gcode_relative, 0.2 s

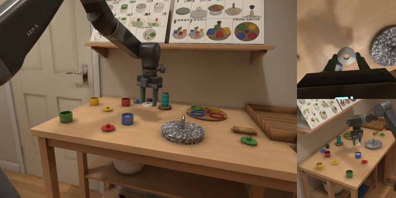R 701 45 953, 0 1 -100, 0 -100 -1, 55. Base. Camera 100 -427 1168, 76 60 -25, 62 -78 3

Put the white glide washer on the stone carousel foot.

G91 G1 X-5.1 Y-48.2 Z7.9 A0.0 B0.0 C0.0 S43.1
